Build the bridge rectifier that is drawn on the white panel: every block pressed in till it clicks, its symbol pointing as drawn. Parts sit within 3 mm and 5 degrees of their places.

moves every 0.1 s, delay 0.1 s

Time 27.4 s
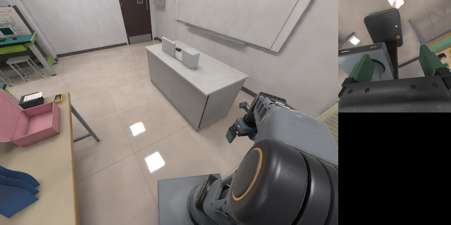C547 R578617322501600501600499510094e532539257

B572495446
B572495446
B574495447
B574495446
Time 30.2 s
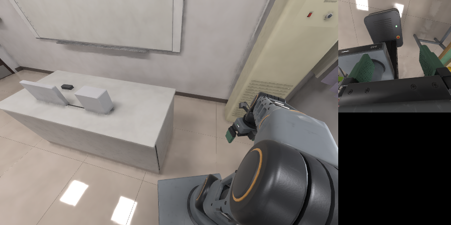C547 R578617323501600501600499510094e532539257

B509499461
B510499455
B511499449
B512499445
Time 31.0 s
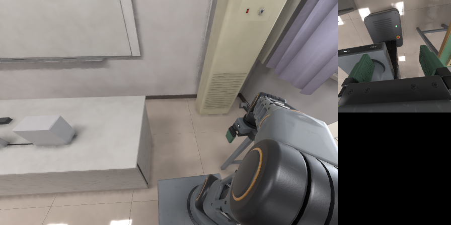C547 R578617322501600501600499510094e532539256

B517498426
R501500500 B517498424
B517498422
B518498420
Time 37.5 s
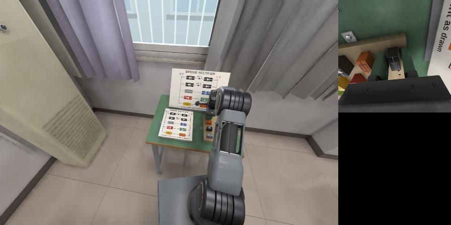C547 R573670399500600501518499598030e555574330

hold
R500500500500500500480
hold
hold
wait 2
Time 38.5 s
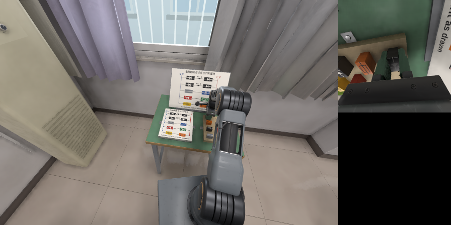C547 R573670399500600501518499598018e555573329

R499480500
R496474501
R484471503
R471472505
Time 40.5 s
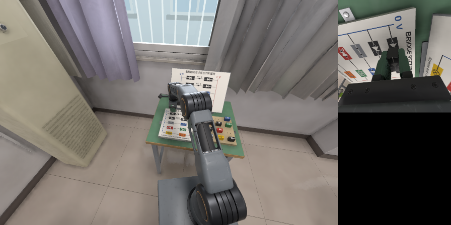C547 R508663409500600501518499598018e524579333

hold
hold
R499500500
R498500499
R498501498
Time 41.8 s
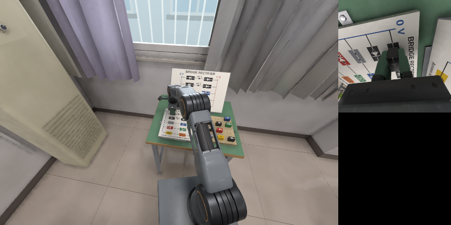C547 R507668409500600501518499598018e524581334

R500506500
R501506500
R501506500
R500506501
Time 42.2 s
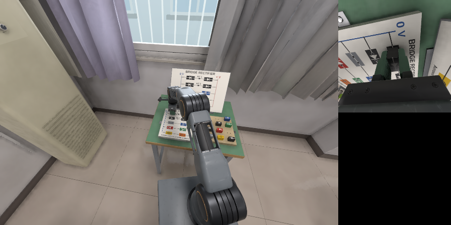C547 R507670409500600501518499598018e524582335

R500508501
R500511501
R500513501
R500501501
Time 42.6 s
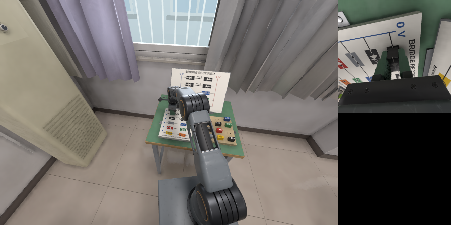C547 R507670410500600501518499598018e524582336

hold
hold
hold
hold
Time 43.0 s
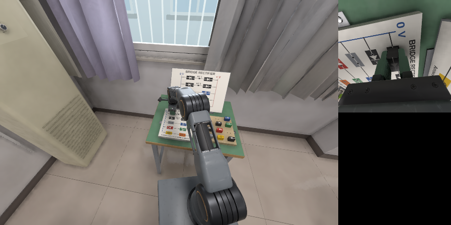C547 R507670409500600501518499598018e524582335

hold
R501499501
R501498501
hold
hold
R500500500
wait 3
R500500500500500500510
R500500500500500500507
hold
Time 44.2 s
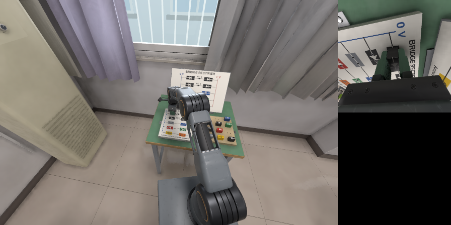C547 R507670409500600501518499598021e524582335

hold
R501497500
R501491500500500500505
R503484499
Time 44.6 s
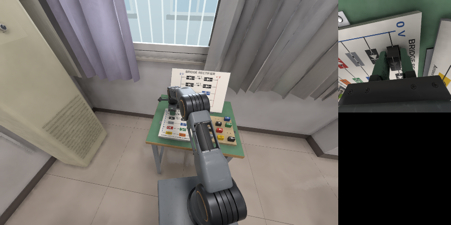C547 R507668409500600501518499598025e524581334

R508477495
R518476489
R531481481
R541489475
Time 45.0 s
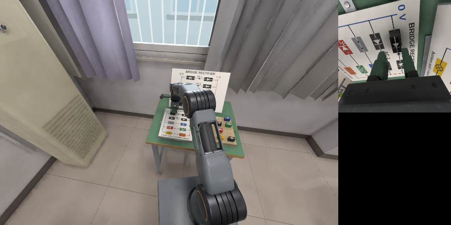C547 R517659403500600501518499598031e528571329

R546495472
R547499470
R547500470
R547500471
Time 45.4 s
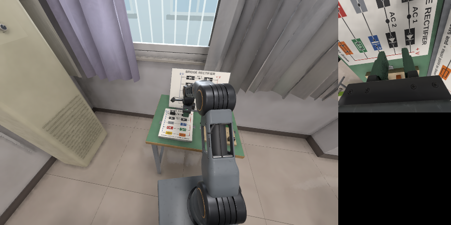C547 R535658392500600501518499598031e537561321

R547500471
R547500470
R546500471500500500500
R542502473
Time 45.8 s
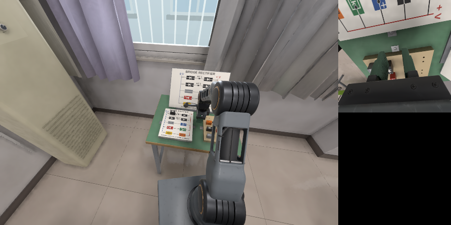C547 R557658378499600502518498598031e546555314

R536506478
R527510483
R516511490
R508510495
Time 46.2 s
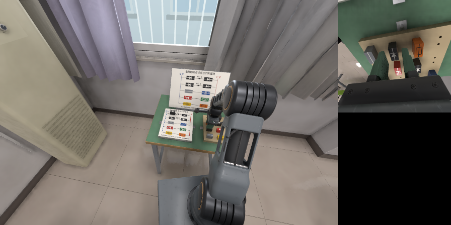C547 R567662372500600501518499598031e551554311

hold
hold
hold
hold
R500504500
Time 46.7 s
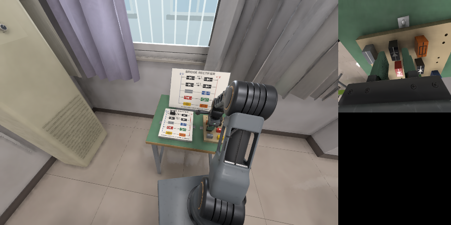C547 R568663371500600501518499598031e552554312

R501508500
R501512500
R500514501
R500512500
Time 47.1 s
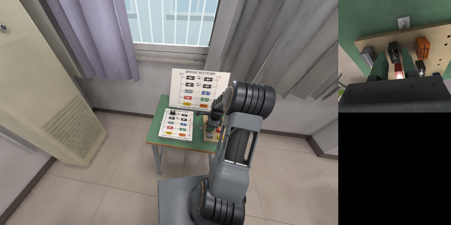C547 R568667371500600501518499598031e552556314

R500509500
R500505500
R500503500500500500479
hold
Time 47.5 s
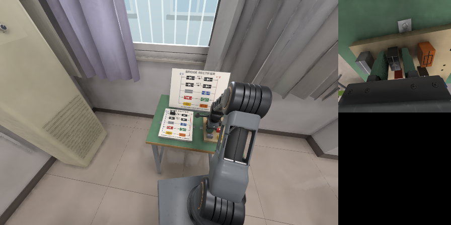C547 R568670371500600501518499598031e553558316

hold
hold
hold
hold
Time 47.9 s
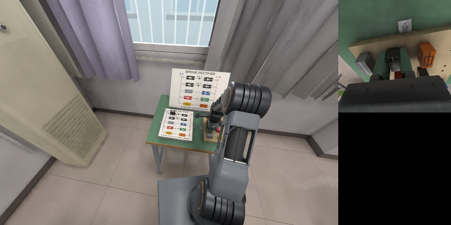C547 R568671371500600501518499598019e553558316

R500499500
R500494500
R500489500
R500483500
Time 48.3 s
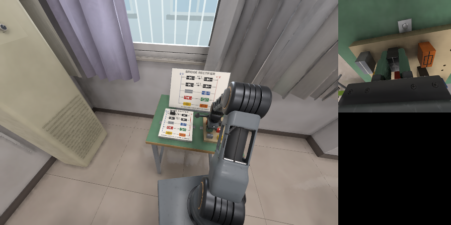C547 R568669371500600501518499598018e553557315

R499480501
R496479504500503500500
R493481507500507500500
R490484509500514500500
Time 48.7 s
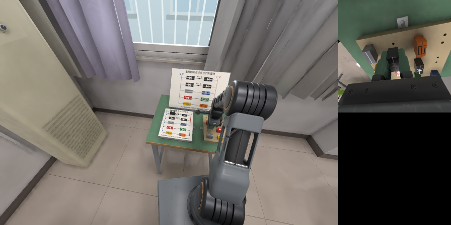C547 R567661373500600501521499598018e551553311

R487486511500521500500
R486489513500529500500
R485492514500535500500
R484496514500540500500
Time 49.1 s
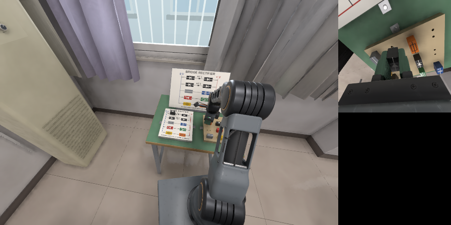C547 R561655377500600501554499584018e548553311

R484498514500544500500
R484499514500546500500
R483499515500546500500
R483500514500546500500
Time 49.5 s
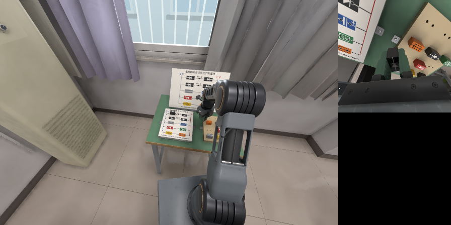C547 R554654384501600501594499534018e545556315

R483500514500546500500
R484500515501546500500
R484500515501546500500
R484500514500546500500
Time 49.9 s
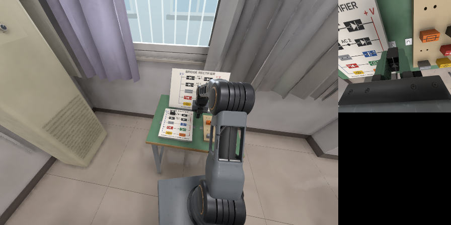C547 R547654390501600501594499466018e542559319

R483500514500545500500
R483501515501546500500
R483502515501545500500
R484503514500544501500
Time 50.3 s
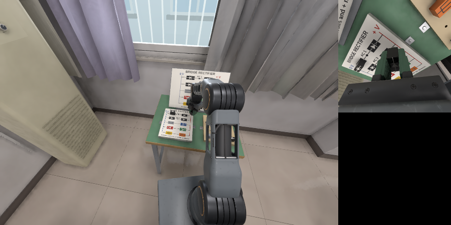C547 R540654396501600501552500415018e539563323

R484505514501541501500
R485509513501534500500
R486511512500527500500
R488514510500519500500
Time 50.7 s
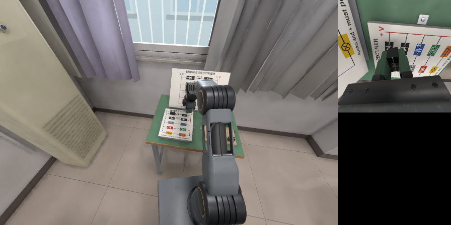C547 R533657402500600501499501400018e536568328

R491516508501512500500
R494516505501506500500
R497513502500502501500
R499507500
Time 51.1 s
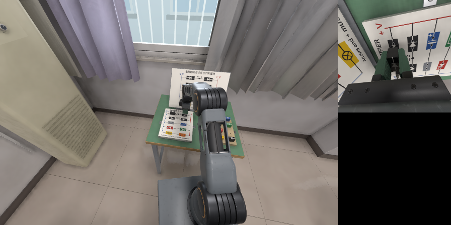C547 R529664405500600501483501401018e535573331

R500502500500500500500
R500500500
hold
hold
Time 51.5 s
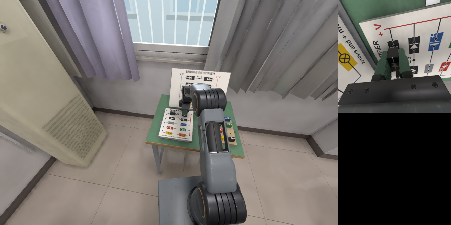C547 R529665405500600501483501402018e534573331

R501501500
R501503501
R501504501
R500505500
R500505500
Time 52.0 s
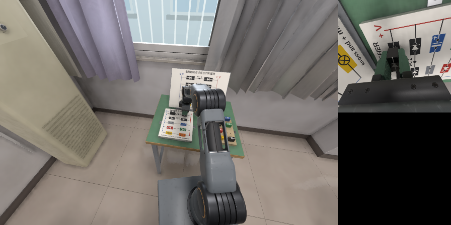C547 R529667405500600501483501402018e535574332

R500505500
R500506500
R500506500
R500506500
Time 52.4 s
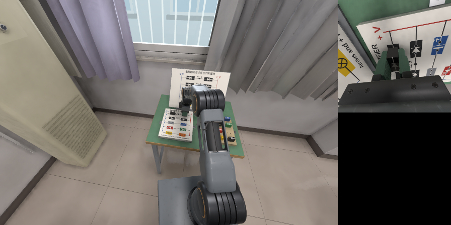C547 R529670405500600501483501402018e534575332

R500505500
R500505500
R500508500
R500510500
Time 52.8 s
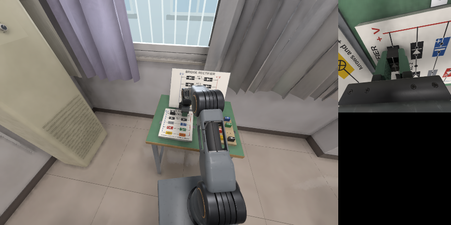C547 R529670406500600501483501402018e534576333

R500512500
R500501501
hold
hold
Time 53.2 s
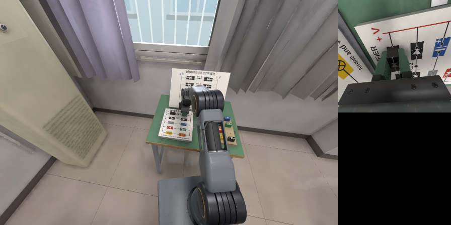C547 R529670405500600501483501401018e534576333

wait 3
R501499500
R501498500
hold
hold
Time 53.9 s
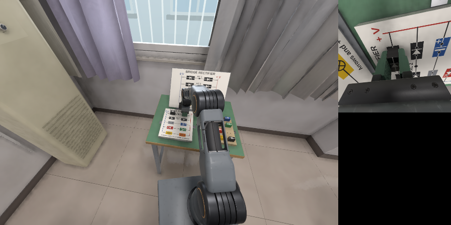C547 R529670405500600501483501401018e534575333

R500500500
hold
hold
hold
R500500500500500500510
R500500500500500500507
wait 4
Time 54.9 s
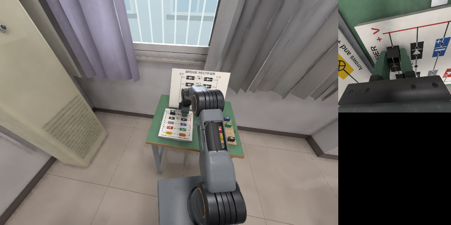C547 R529670405500600501483501401025e534576333

R500497500500500500505
R501492500
R502485500
R505479498
